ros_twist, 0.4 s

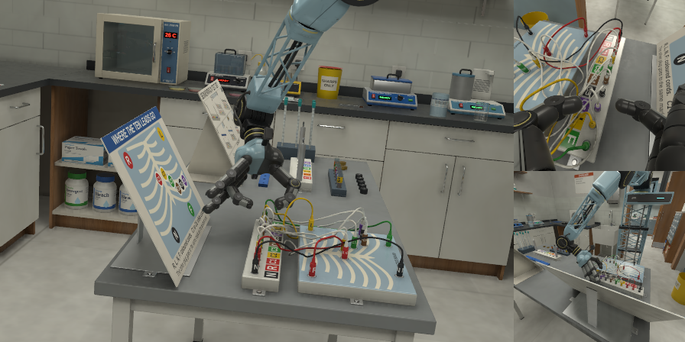R 670 -209 885, -4 77 -63, 100 5 0, 48, tips 0 -37 158, 30 122 160, 0 34 160, -30 121 160. Camera 908 1138 1298, -15 -96 -24, -99 13 9

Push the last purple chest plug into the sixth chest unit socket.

twist: {linear: {x: -0.095, y: -0.094, z: 0.171}, angular: {x: 0.02, y: -0.01, z: -0.26}}
gripper: {position: 0.048}
thumb: {thumb_x: 0.000, thumb_y: 0.000, thumb_z: 0.000}
index: {index_x: 0.000, index_y: 0.000, index_z: 0.000}
middle: {middle_x: 0.000, middle_y: 0.000, middle_z: 0.000}
ring: {ring_x: 0.000, ring_y: 0.003, ring_z: 0.000}
